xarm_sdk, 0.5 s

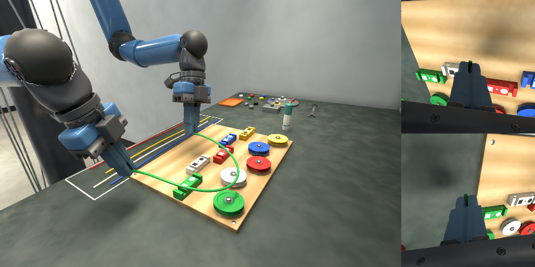R 582 -65 92, 10 32 -94, -33 90 27, 4. L 570 149 92, 15 -30 -94, 20 94 -27, 4. Camera 920 -237 319, -58 70 -42, 78 62 -4
right.set_servo_cartesian([582.2, -65.2, 91.7, 163.8, 11.5, -163.5])
right.set_gripper_position(35)
left.set_servo_cartesian([569.9, 148.6, 92.3, -164.2, 11.7, 171.3])
left.set_gripper_position(35)

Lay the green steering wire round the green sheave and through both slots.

right.set_servo_cartesian([610.1, -39.2, 92.3, 156.5, 13.6, -181.6])
right.set_gripper_position(3)
left.set_servo_cartesian([603.8, 90.1, 93.0, -156.6, 13.4, 188.9])
left.set_gripper_position(0)
